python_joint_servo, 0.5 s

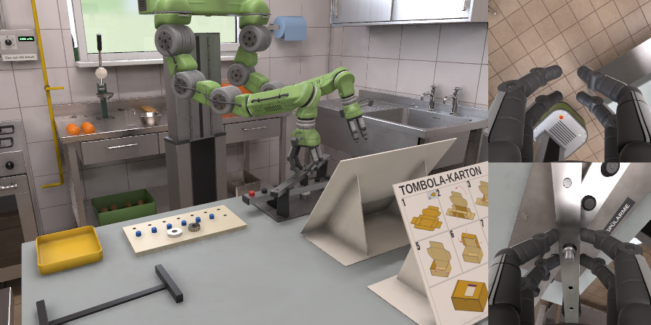R joints -19 19 43 41 134 129 -45, 580 -20 110, 0 1 -100, -95 -31 0, 19, tips 18 -18 146, 18 17 146, -18 17 146, -18 -18 146. L joints 23 -24 77 58 137 111 -105, 500 409 138, 24 24 -94, 71 -70 1, 17, tips 18 16 146, 18 -17 147, -18 -16 147, -18 17 147. Torso joints 847. Base. Camera 1433 -992 554, -73 61 -31, 64 77 -1
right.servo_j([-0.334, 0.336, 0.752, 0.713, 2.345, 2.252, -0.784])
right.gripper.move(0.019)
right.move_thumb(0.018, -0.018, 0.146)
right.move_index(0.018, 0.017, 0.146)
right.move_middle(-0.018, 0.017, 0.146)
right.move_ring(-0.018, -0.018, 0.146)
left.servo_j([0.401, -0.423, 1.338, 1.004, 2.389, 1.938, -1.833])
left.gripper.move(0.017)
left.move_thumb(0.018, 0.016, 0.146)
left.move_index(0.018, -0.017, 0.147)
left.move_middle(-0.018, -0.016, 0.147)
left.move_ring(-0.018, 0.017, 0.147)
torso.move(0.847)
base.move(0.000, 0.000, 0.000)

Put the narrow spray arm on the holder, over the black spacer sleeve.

right.servo_j([-0.334, 0.333, 0.760, 0.713, 2.340, 2.261, -0.790])
right.gripper.move(0.021)
right.move_thumb(0.018, -0.019, 0.146)
right.move_index(0.018, 0.019, 0.146)
right.move_middle(-0.018, 0.019, 0.146)
right.move_ring(-0.018, -0.019, 0.146)
left.move_middle(-0.018, -0.017, 0.147)
